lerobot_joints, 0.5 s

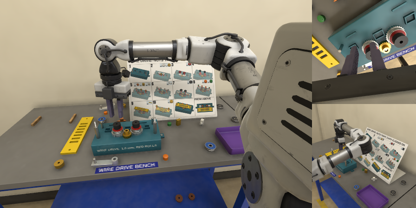R joints 19 104 -86 103 -72 90 102, 634 280 116, -5 2 -100, -29 -96 0, 24. Torso joints 606. Base. Camera 143 184 412, 88 -9 -47, -11 -99 -1
{"j1.pos": 18.8, "j2.pos": 104.3, "j3.pos": -86.1, "j4.pos": 103.4, "j5.pos": -72.2, "j6.pos": 89.7, "j7.pos": 102.1, "grip.pos": 22, "t1.pos": 606.0, "forward.pos": 0.0, "left.pos": 0.0, "turn_left.pos": 0.0}

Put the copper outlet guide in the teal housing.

{"j1.pos": 13.4, "j2.pos": 99.1, "j3.pos": -86.5, "j4.pos": 91.4, "j5.pos": -74.8, "j6.pos": 98.2, "j7.pos": 52.4, "grip.pos": 22, "t1.pos": 604.9, "forward.pos": 0.0, "left.pos": -0.1, "turn_left.pos": 0.0}
